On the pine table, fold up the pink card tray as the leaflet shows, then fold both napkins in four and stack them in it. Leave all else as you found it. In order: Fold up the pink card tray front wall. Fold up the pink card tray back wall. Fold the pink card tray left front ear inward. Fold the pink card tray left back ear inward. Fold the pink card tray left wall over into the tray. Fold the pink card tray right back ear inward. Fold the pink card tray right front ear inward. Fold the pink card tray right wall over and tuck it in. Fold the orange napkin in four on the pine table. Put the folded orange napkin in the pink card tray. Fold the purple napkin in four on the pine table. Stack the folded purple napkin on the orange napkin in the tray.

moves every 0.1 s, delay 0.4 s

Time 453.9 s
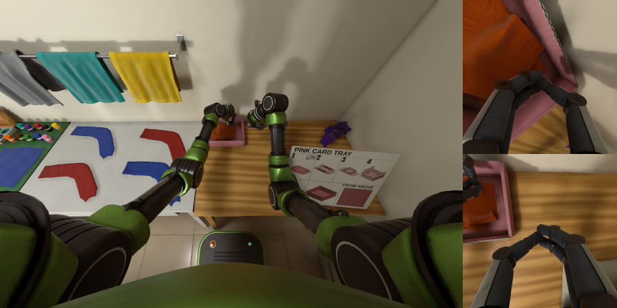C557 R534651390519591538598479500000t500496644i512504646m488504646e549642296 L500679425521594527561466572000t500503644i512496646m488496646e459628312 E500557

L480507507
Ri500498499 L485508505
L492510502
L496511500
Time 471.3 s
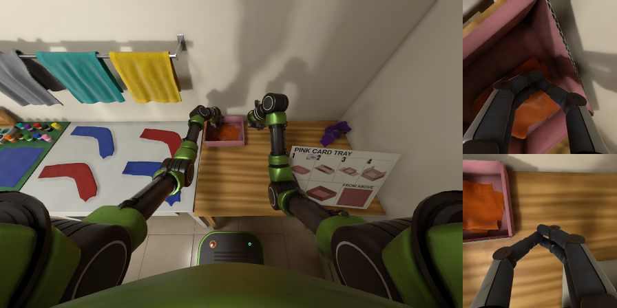C557 R534651390519591538598479500000t500496644i512504647m488504647e549642296 L481687426521594527561466572000t500503643i512495646m488495646e451629313 E500557

L515499498t500486493i500512494m500513494
L515499498t500483490i500515492m500515492
L516499497
L516499497i500514493
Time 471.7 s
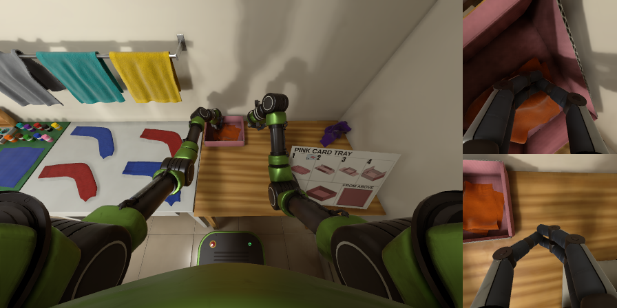C557 R534651390519591538598479500000t500496644i512504647m488504647e549642296 L483689426521594527561466572000t500503643i512495646m488495646e452628313 E500557

L515499497t500486492
L515498497
L515498497
L515499498
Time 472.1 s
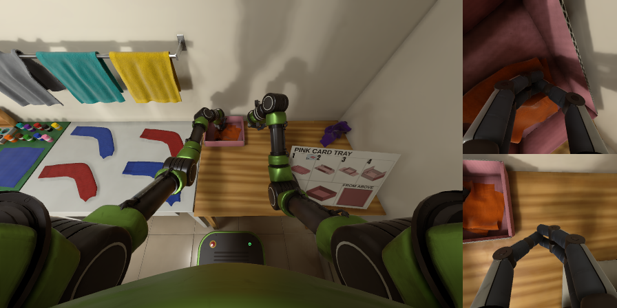C557 R534652390519591538598479500000t500496644i512504647m488504647e549642296 L487689426521594527561466572000t500499642i512497645m488497645e454628313 E500557

L515499498
L515499498
L516499497
L515499497
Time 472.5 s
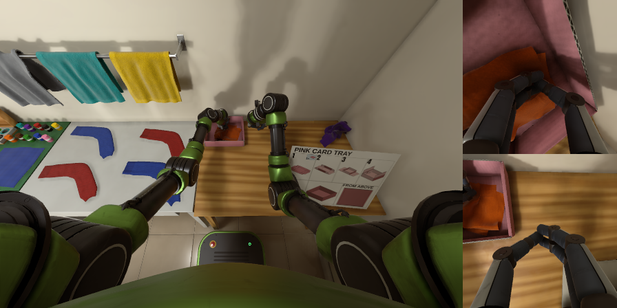C557 R534651390519591538598479500000t500496644i512504647m488504647e549642296 L492689425521594527561466572000t500499642i512497645m488498645e456628313 E500557

L515499497
L515499497
L515499497
L515498497
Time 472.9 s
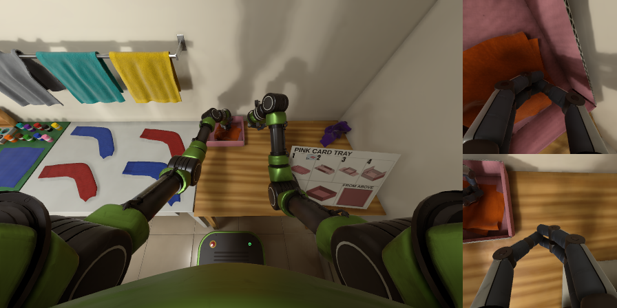C557 R534652390519591538598479500000t500496644i512504647m488504647e549642296 L497689425521594527561466572000t500499642i512497645m488498645e458627313 E500557

L514498498
L510498498
hold
hold
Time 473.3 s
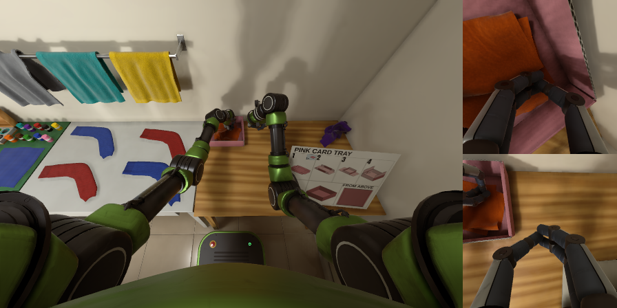C557 R534652390519591538598479500000t500496644i512504647m488504647e549642296 L502689425521594527561466572000t500499642i512497645m488498645e460626314 E500557

hold
Lt500488494i500512494m500512494
Lt500495497i500506497m500506497
L500493498t500501500i500501499m500501499
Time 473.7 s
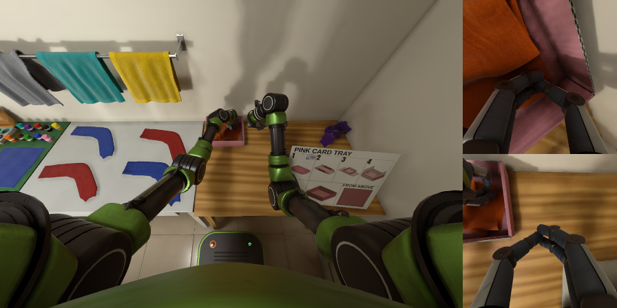C557 R534652390519591538598479500000t500496644i512504647m488504647e549642296 L505689425521594527561466572000t500499642i512497645m488498645e462625314 E500557

L499483498t500504501i500499500m500499500
L498473497i500499500
L497467496500500501500
L492465492499501502500
L486465488499502503500
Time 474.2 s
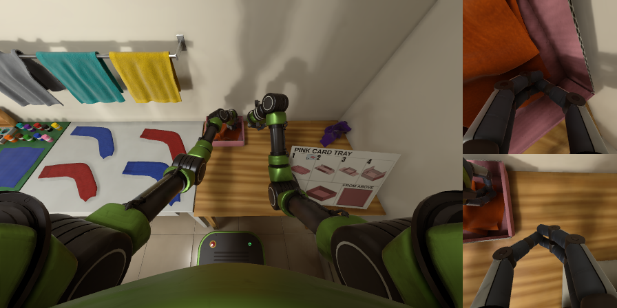C557 R534652390519591538598479500000t500496644i512504647m488504647e549642296 L505687424521594527561466572000t500502643i512496646m488496646e462626314 E500557

L476466482498503505500m500499500
L467468475498504506500
L459471469497505507500
L456474465497505507500t500502501
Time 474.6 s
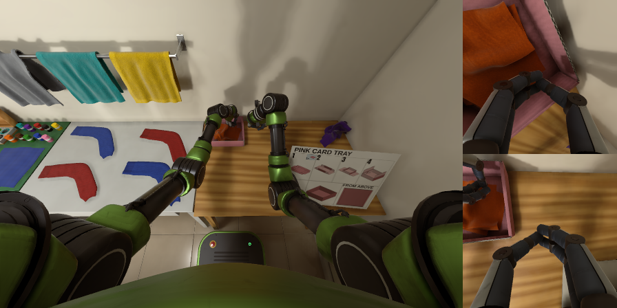C557 R534652390519591538598479500000t500496644i512504647m488504647e549642296 L503677423520594527562467571000t500502643i512495646m488496646e460629311 E500557

L457477462496505507500
L459480460496505508500
L462482458497505509500
L463484457497506509500
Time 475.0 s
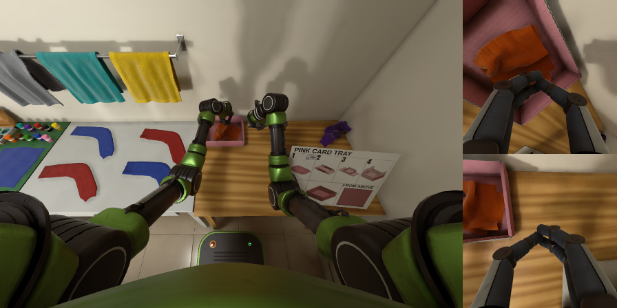C557 R534652390519591538598479500000t500496644i512504647m488504647e549642296 L492668415514596524567473569000t500502643i512495646m488495646e456635305 E500557

L466485455497506509500i500499500
L467487454497506509500
L469489454497505509500
L471491454497505509500
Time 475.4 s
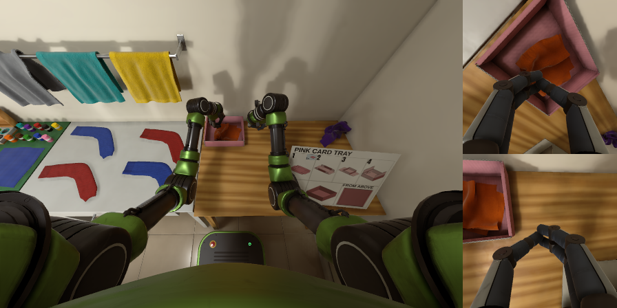C557 R534652390519591538598479500000t500496644i512504647m488504647e549642296 L479662402507598520573481566000t500502643i512495646m488495646e451641298 E500557

L473492456497505508500
L476494457497505507500
L479496460497504506500
L482497464497504506500
